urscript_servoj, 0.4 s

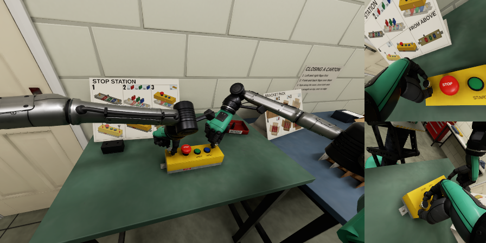R joints 89 69 -77 88 124 -96 -92, 451 -318 957, 1 1 -100, -39 92 1, 12, tips 15 27 124, 15 67 125, 6 43 74, -10 40 66, -22 39 59. L joints 117 -1 -104 91 72 -84 106, 477 -129 959, 0 -1 -100, -98 -20 0, 12, tips 15 -28 124, 15 -68 125, 6 -43 74, -10 -40 66, -22 -39 60. Torso joints 225. Base. Camera 153 -34 1297, 78 -33 -53, -36 -93 5
servoj([1.5616, 1.2068, -1.3406, 1.5325, 2.1652, -1.6738, -1.5980]) # right
rq_move(222) # right
set_thumb([0.015, 0.027, 0.124]) # right
set_index([0.015, 0.067, 0.125]) # right
set_middle([0.006, 0.043, 0.074]) # right
set_ring([-0.010, 0.040, 0.066]) # right
set_little([-0.022, 0.039, 0.059]) # right
servoj([2.0346, -0.0203, -1.8140, 1.5929, 1.2524, -1.4678, 1.8586]) # left
rq_move(222) # left
set_thumb([0.015, -0.028, 0.124]) # left
set_index([0.015, -0.068, 0.125]) # left
set_middle([0.006, -0.043, 0.074]) # left
set_ring([-0.010, -0.040, 0.066]) # left
set_little([-0.022, -0.039, 0.060]) # left
set_torso([0.225])
set_base([0.000, 0.000, 0.0000])

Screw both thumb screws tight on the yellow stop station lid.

servoj([1.5825, 1.0949, -1.3538, 1.4426, 2.1241, -1.8624, -1.8330]) # right
rq_move(255) # right
set_thumb([0.016, 0.042, 0.120]) # right
set_index([0.017, 0.051, 0.122]) # right
set_middle([0.006, 0.043, 0.072]) # right
set_ring([-0.010, 0.040, 0.064]) # right
set_little([-0.021, 0.039, 0.057]) # right
servoj([1.8996, -0.1267, -1.7015, 1.4240, 1.2020, -1.7541, 2.0349]) # left
rq_move(240) # left
set_thumb([0.015, -0.031, 0.124]) # left
set_index([0.015, -0.063, 0.125]) # left
set_ring([-0.010, -0.040, 0.065]) # left
set_little([-0.021, -0.039, 0.059]) # left
